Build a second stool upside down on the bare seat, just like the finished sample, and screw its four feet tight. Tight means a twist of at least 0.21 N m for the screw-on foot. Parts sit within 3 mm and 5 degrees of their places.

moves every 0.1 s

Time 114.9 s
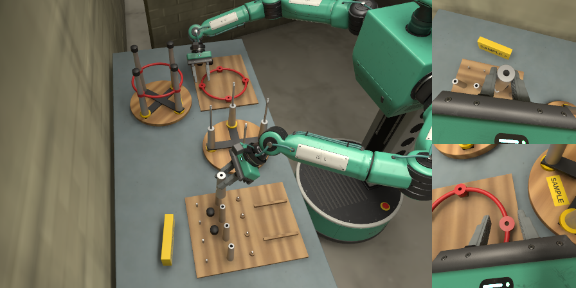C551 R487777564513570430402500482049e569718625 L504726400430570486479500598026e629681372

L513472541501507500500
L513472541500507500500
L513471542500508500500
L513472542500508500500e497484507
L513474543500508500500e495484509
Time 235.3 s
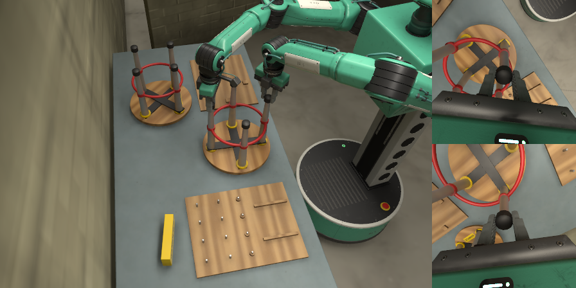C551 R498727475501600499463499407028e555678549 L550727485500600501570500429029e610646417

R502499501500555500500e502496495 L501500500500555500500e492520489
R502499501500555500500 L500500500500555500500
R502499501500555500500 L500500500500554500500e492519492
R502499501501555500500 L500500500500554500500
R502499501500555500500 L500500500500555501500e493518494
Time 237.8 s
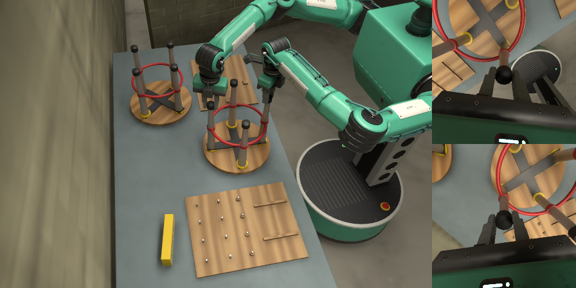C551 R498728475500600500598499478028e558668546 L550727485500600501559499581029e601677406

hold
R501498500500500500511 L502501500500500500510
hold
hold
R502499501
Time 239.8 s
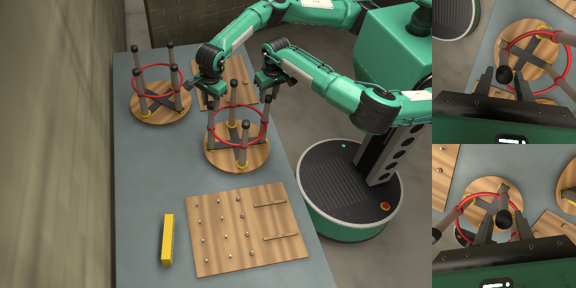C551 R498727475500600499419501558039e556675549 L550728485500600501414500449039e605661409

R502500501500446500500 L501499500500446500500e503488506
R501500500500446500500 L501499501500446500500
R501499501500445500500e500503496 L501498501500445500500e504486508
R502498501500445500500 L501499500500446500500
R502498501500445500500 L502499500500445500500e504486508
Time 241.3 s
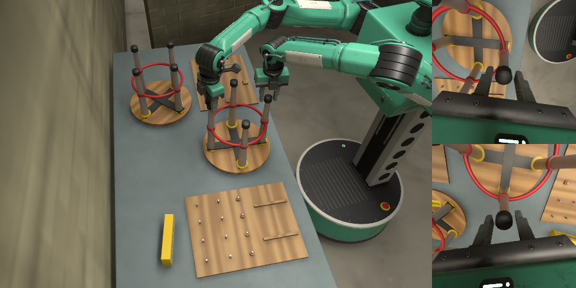C551 R498727475501600499547499412039e554679549 L550728485501600500600499507039e612639423

R502499501500500500461 L501499500500500501461
R502499501
hold
hold
R501499500500513500500 L501499500500513500500
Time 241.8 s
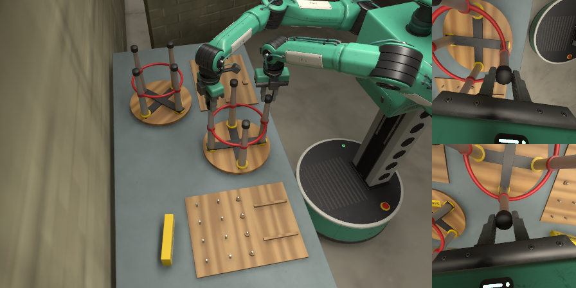C551 R498727475501600499547499412028e554679549 L550728484500600500600500507029e612638423

R502499500500535500500 L501499500500535500500e493514491
R502499500500550500500 L501499500500550500500
R502499501500554500500 L501499500500554500500e491521486
R502499501501554500500 L501499500500554500500
R502499501501554500500 L501499500500554500500e492520489
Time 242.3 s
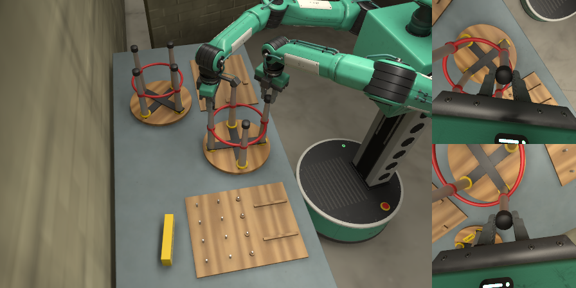C551 R498728475501600499463499407028e555678549 L550728484500600500570500429029e609647416

R502499501500555500500 L501500500500555500500
R502499501501555500500e502496494 L501500500500555500500e492519492
R502499501501555500500 L501500500500554500500
R502499501501555500500 L501500500500554500500e493518494
R502499501500555499500 L501500500500554500500
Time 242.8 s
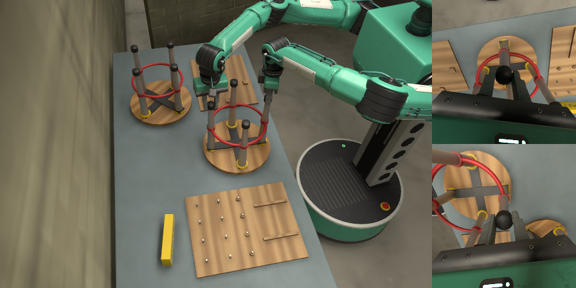C551 R498728475500600499401500485028e555676550 L550728484500600501474501403029e606656411

R502499501500554499500 L501500501500555500500e494518495
R502499501501555499500 L501500501500555500500
R502499501500555499500 L501500501500555500500e495516496
R502499501500555499500 L501500501500555500500
R502499501500555499500 L501500501500555500500e495516497
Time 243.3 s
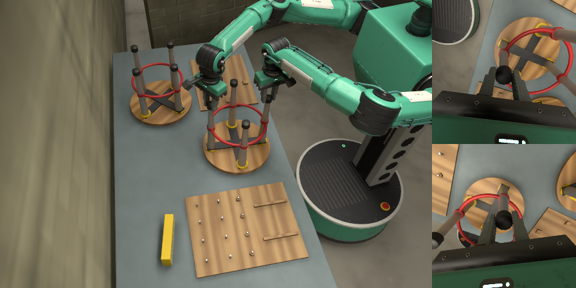C551 R498728475500600499437501578028e556674549 L550728484500600501404501474029e604664408

R502499501500555500500 L501500501500554500500
R502498501500554500500 L501501501500554500500e496513498
R502498501500554500500 L501501501500555500500
R502498500500554500500e503497492 L501501501500555500500e497513498
R502498500500555500500 L501501501500554500500
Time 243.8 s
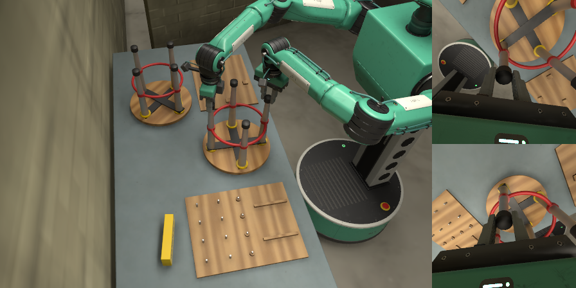C551 R498728475500600499535501594028e557672548 L550728484500600500429500570029e602670407

R502498500500555500500 L502501501500554500500e497512499
R502498501500554500500 L502501501500555500500
R502498501500554500500 L502501501500555500500e497510500
R502498501500555500500 L502501501500554500500
R502498501500555500500 L502501501500555500500
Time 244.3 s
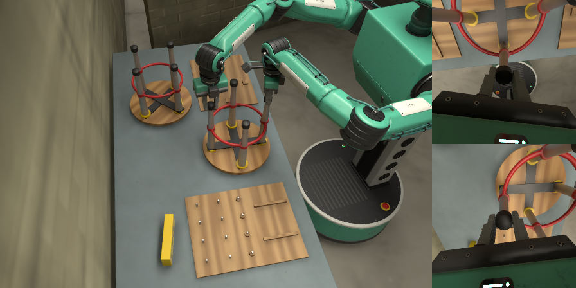C551 R498728475500600500599500517028e558669547 L550728484500600500524500597029e601676406

R502498501500542500500 L502501500500543500500e498509500
R501498501500520500500 L502501500500520500500
L502501500500505500500
hold
R501498501500500500500
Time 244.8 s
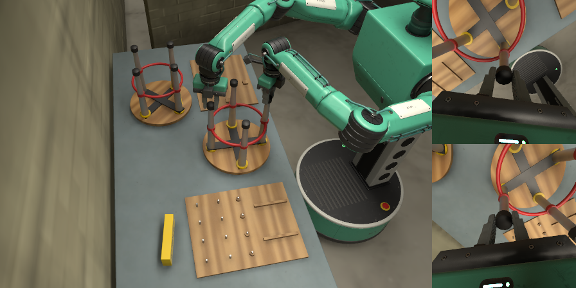C551 R498728475500600499598499479028e558668547 L550728485500600500559500581029e601677406

R501498501500500500511 L502501500500500499510
hold
L501500501500499500500
R502499500 L501499501
R502499500500489500500
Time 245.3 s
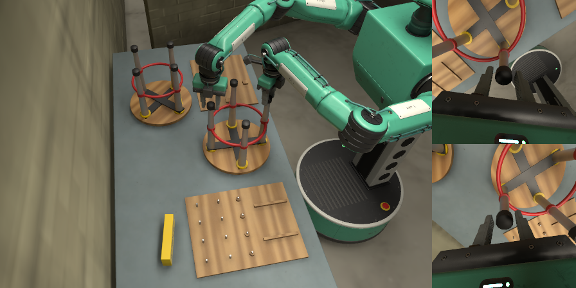C551 R498728475500600499598499479039e558668547 L550728485500600500559499581039e601678406

R502500500500468500500e500504496
R502500500500454500500 L501499500500488500500
R502499500500450500500 L501499500500466500500
R501499501500450500500 L501499500500450500500e501493501
R501499501500450500500 L501499500500445500500
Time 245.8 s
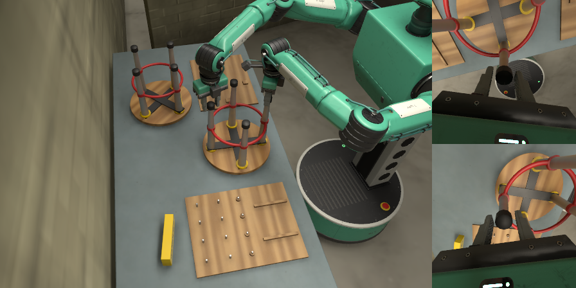C551 R498728475501600500583500555039e557670547 L550728484501600501518499598039e601676406

R501499501499450500500 L501499501500446501500e502491501
R502500501499450500500 L501499501500446500500
R501499501500450501500 L501498501500446500500e501492503
R501499500500449500500 L502500500500445500500
R502499500500450500500 L501499500500445500500e502490503
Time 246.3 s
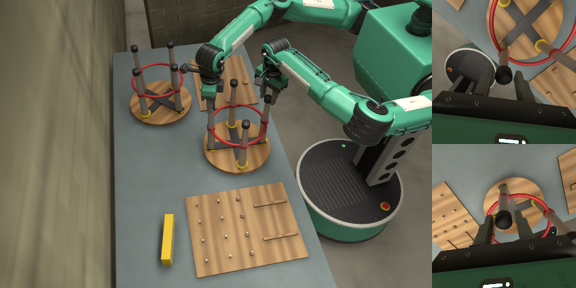C551 R498728475500600499502501600039e556673548 L550728485500600501424500565039e602671406

R502500500500450500500 L501499500500446500500
R501499501500450500500 L501498501500446500500e502489504
R502499500499450500500 L501499500500446500500
R502499500499449500500 L501499500500445500500e502489504
R501499501500449500500 L501499500500445500500
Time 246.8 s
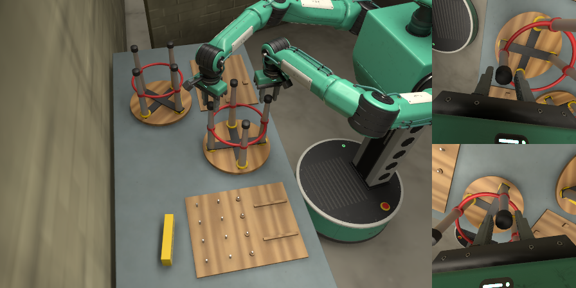C551 R498728475501600499420501559039e556675549 L550728485500600501405500468039e604664408

R501499501500449501500 L501498500500445500500e502488506
R502499500500450501500 L501499500500446500500
R502499500500450500500 L501499500500446500500e503487507
R501499500500450500500 L501499500500446500500
R501499500500450500500 L501498501500446500500e503487508
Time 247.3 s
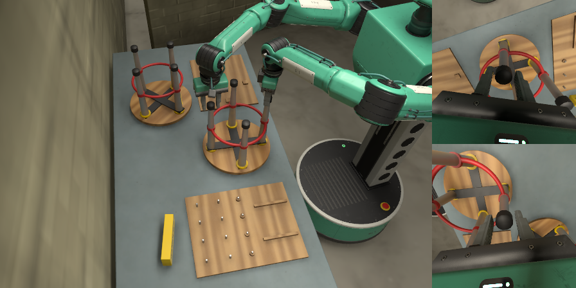C551 R498728475500600499405500468039e555677549 L550728484500600500480500402039e606656411

R501499501500450500500 L502499501500446500500
R502499501500450500500 L501499500500445500500e504485509
R502499501500450500500 L501499500500446500500
R501499501500449500500 L501498500500446501500e504485511
R501500500500449500500 L501499500500445501500
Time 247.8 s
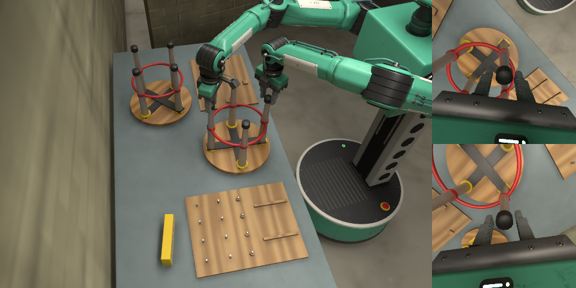C551 R498728475500600499473499404039e555679550 L550728485500600500574500433039e609647416

R502499500500462500500 L501498500501458500500e503489510
R502499500500482500500 L501499500501480500500
hold
hold
R501499501500500500461 L501499500500500500461
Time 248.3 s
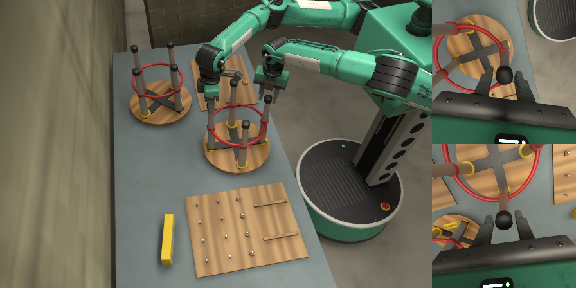C551 R498728475500600499507499400039e554679550 L550728484500600501594500466039e611643419

hold
hold
hold
R501499500500513500500 L501499501500513500500
R501499500500535500500 L501499501500535500500
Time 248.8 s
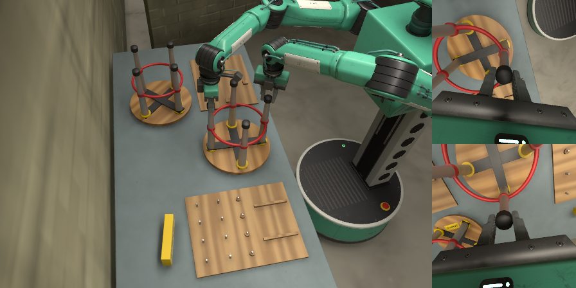C551 R498728475500600499500499400029e554679549 L550728484501600501591500459029e610644418

R501499500500549500500e502496495 L501499501500550500500e493518490
R501499501500554500500 L501500501500555500500
R501499501500555500500 L501500501500555500500e493519490
R501499501500555500500 L501500501500555500500
R502499501500555500500 L501500501500555500500e493519492
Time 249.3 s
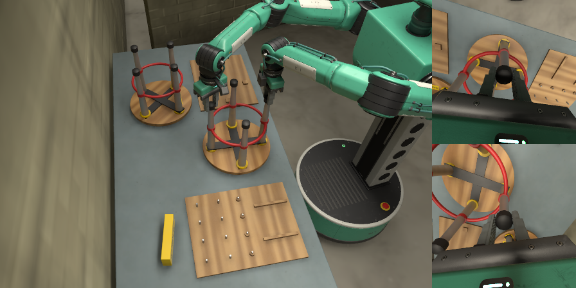C551 R498728475500600499416499446029e555677549 L550728484500600500515500401029e607653412

R502499501500554500500 L501500500500555500500
R502499501500554500500 L501500500500555500500e494518494
R502499501500555500500 L501500500500555500500
R502499501500555500500 L501500500500554500500e495517495
R502499501500554500500 L501500500500554500500
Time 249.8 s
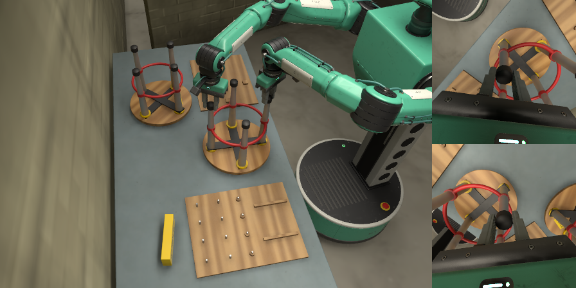C551 R498728475500600499411500545029e555675549 L550728485500600500422500437029e604662409

R502499501500554499500 L501500500500554500500e496515496
R502499501500554499500 L501500500500554500500
R502499501500555500500 L501501500500555500500e496514497
R502499501500555500500 L501501500500555500500
R502499501500555500500 L501501500500555500500e496514498
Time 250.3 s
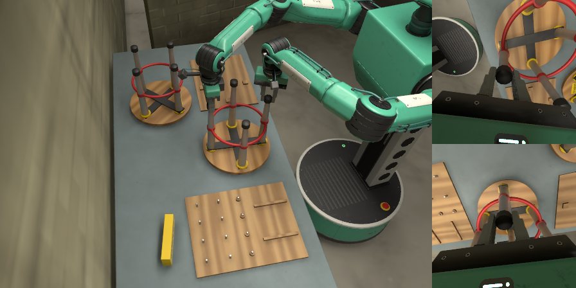C551 R498728475500600499494501600029e556673549 L550728485500600501406500535029e603669407

R502499501500554500500 L501501500500554500500
R502499501500554500500e503496493 L501501500500555500500e496513499
R502499500500554500500 L501501500500555500500
R502499500500555500500 L501501500500554500500e497511500
R502499500500555500500 L501501500500554500500
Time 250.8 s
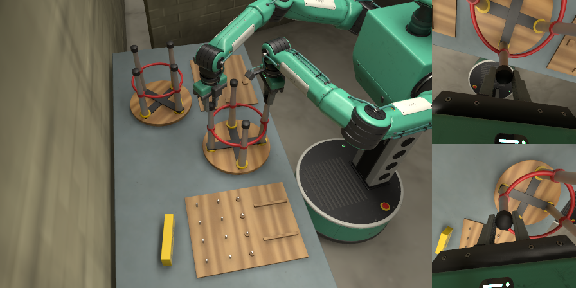C551 R498728475500600500583500556029e557670547 L550728484500600501483499599029e601674406

R502499500500554500500 L501501501500555500500e497511500
R502499500500554500500 L501501501500555500500
R502499500500542500500 L501501501500542500500
R502499500500520500500 L501501501500520500500
hold
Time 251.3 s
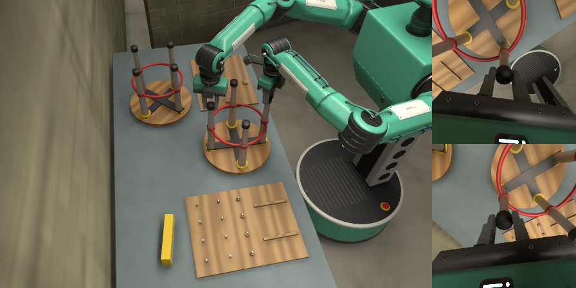C551 R498728475500600499598500480029e558668547 L550728484500600501559499581029e600679406

hold
R501499500500500500510 L501501501500499500510
hold
hold
L501499500500500500500
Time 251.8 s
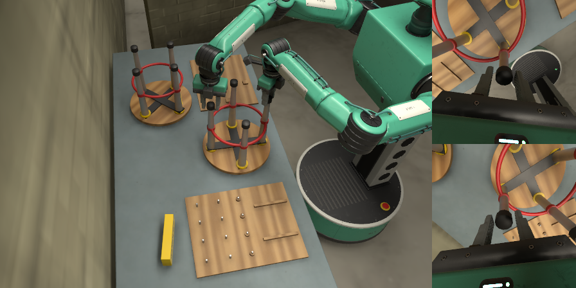C551 R498728475501600500598499479039e558668546 L550729484500600501559499581039e600679406

R502498501500496500500 L502499500500496500500
R502498501500476500500 L502499501500477500500e500494502
R501499501500456500500 L501499501500457500500
R501500501500448500500 L501498500499448500500e501492502
R501500501500446500500 L501499500500446500500
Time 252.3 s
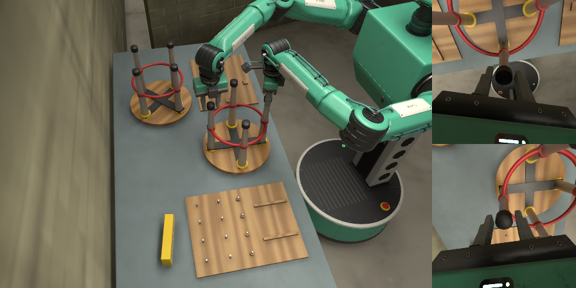C551 R498728475501600500594500533039e557670547 L550728484501600501509499600039e601676406

R502499500499445500500 L501499501500445500500e501493502
R502499500499445500500 L501499500500445500500
R501499501500446501500 L501498500500446500500e502490502
R501499501500446500500 L501500500500446500500
R502499501500447500500 L501499501499446500500e501490504
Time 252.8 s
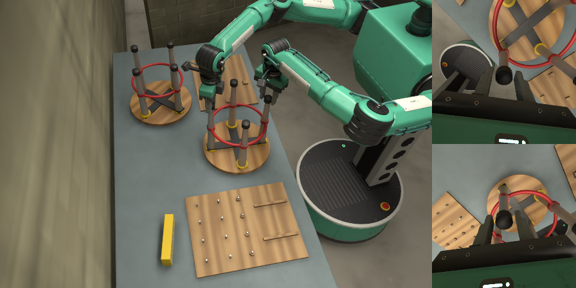C551 R498728475500600499519500598039e556673548 L550728484500600501418499558039e602670406

R502500500500447500500 L501499500499446500500
R501499501500446500500 L501498500500446500500e502490503
R502499500499445500500 L501499500500446500500
R501499500499445500500 L501499500500446500500e502489505
R501499500500446500500 L501499501500446500500
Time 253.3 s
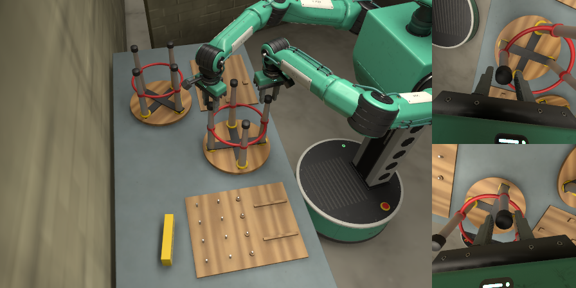C551 R498728475501600499425501566039e555675549 L550729485500600501409501459039e604664408

R502499500500446501500 L502499500500446500500e503488505
R502499500499446500500 L501499500500446501500
R501499501500446500500 L501498500500446500500e503488506
R501499501500446500500 L501499500500446500500
R502499500500446500500e500503496 L501499500500446500500e503487508
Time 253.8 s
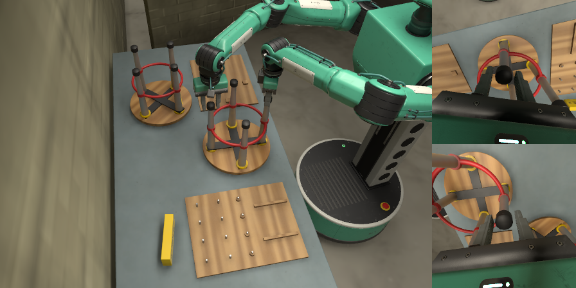C551 R498728475500600499405500470039e555677549 L550728484500600500488500401039e606656411

R501500501500446500500 L501499501500446500500
R502499501500446500500 L501498501500446500500e504486509
R502499501500445500500 L501499500500446500500
R501499500499445500500 L501499500500446501500e504485510
R501499500500450500500 L501499500500449501500
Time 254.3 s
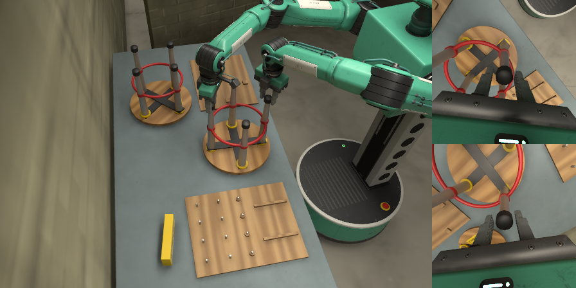C551 R498728475501600499477499403039e555679549 L550729485500600500579500439039e609647416

R501499501500469500500 L501498500500468500500
R502499500500489500500
hold
R502499500500501500461 L501499500500500501461
Le500500502
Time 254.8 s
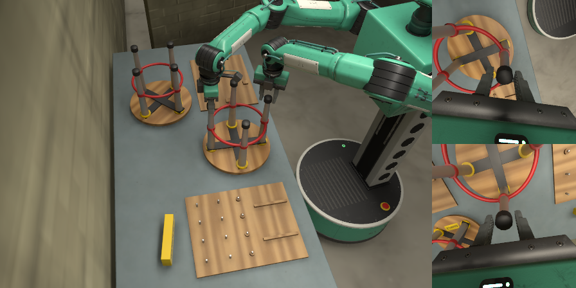C551 R498728475501600499505499400033e554679549 L550728484500600500593500463029e610645418

hold
hold
R501499500500503500500 L501499500500504500500
R501499500500522500500 L501499501500522500500
R501499500500542500500 L501499501500542500500e493516491
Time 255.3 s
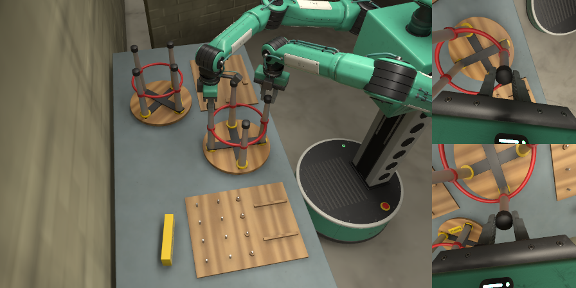C551 R498728475501600499491499400028e555679549 L550728484500600500587500451028e609646417

R501499501500551500500 L501499500500551500500
R501499501500552500500 L501500501500553500500e493519490
R501499501500553500500 L501500500500553499500
R501499501501553500500 L501500500500552499500e493518493
R501499501501552500500 L501500500500552500500
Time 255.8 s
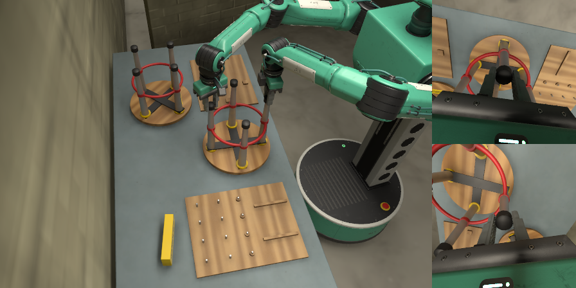C551 R498728475500600499412500453028e555678549 L550728484500600500507500400028e606655412

R501499501500552500500e502496494 L501500500500552500500e494517494
R502499501500552500500 L501500500500552500500
R502499501500552500500 L501500500500552500500e495516496
R502499501500552500500 L501500500500552500500
R502499501500552499500 L501500500500553500500e495515497
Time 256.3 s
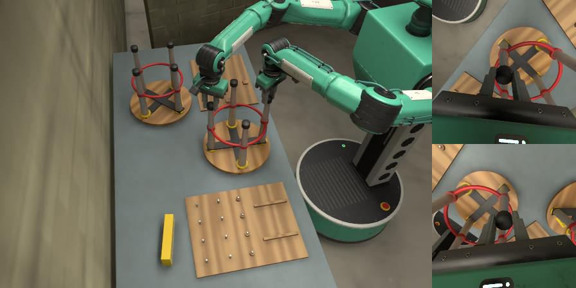C551 R498728475500600499412500548028e555675549 L550728484500600501420500440028e604663408

R502499501500553499500 L501500500500553500500
R502499501500552499500 L501500500500552500500e496514497
R502499501500552499500 L501501500500552500500
R502499501500552499500 L501501500500552500500e496513499
R502499501500553499500 L501501500500552500500
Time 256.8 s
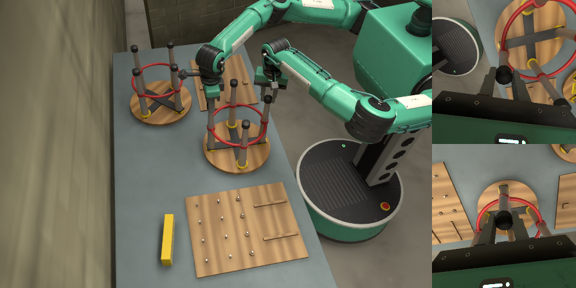C551 R498728475500600499493501600028e556673549 L550728484500600501406500535028e603669407

R502499501500553500500 L501501500500552500500e496513499
R502499501500553500500 L501501500500553500500
R502499501500552500500 L501501500500552500500e497510500
R502499500500552500500 L501501500500552500500
R502499500500552500500e503496493 L501501501500553500500
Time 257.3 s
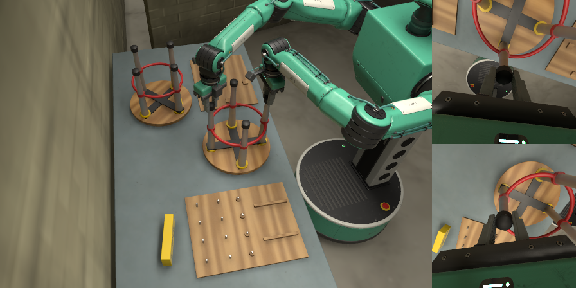C551 R498728475500600499580500560028e557671548 L550728484500600501478499597028e601674406

R502499500500553500500 L501501500500553500500
R502499500500550500500 L501501501500549500500e498509500
R502498500500532500500 L502501501500532500500
hold
L502501500500503500500
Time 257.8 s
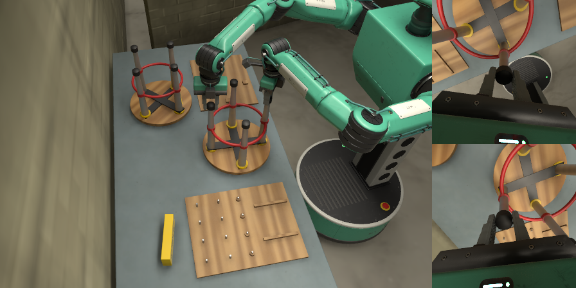C551 R498728475500600499600500498029e558669547 L550728484500600501543499590029e601677406

hold
R502498501500501500531 L502501500500501500531
hold
hold
R501499500 L501499501
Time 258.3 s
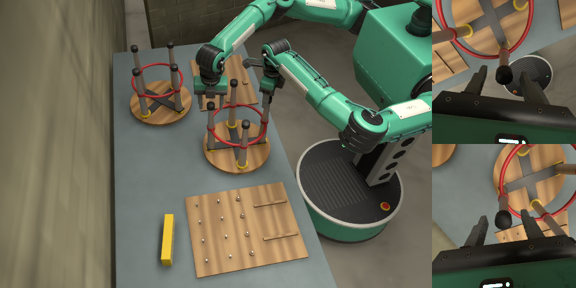C551 R498728475500600499600500497060e558668547 L550729484500600501544499590060e601678405

R501498500 L501497501
R501491501 L501490501
R501481501 L501481500
R502470504500498500500 L504471497500498500500
R503464509500495500500 L508464494500495500500e507482497
